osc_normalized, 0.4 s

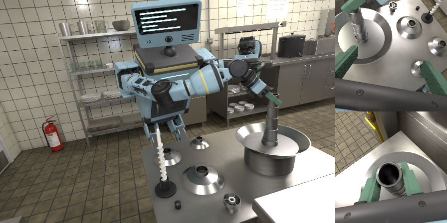R 640 211 301, 44 60 -67, 81 -59 0, 34. L 437 244 365, 46 -53 -71, -77 -64 -2, 110. Base. Camera 1120 -456 568, -87 35 -35, 41 91 -10

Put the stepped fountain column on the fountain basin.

[-0.001, 0.000, -0.022, -0.001, 0.004, 0.001, 0.57, 0.000, 0.000, 0.000, 0.000, 0.000, 0.000, -1.00, 0.000, 0.000, 0.000]
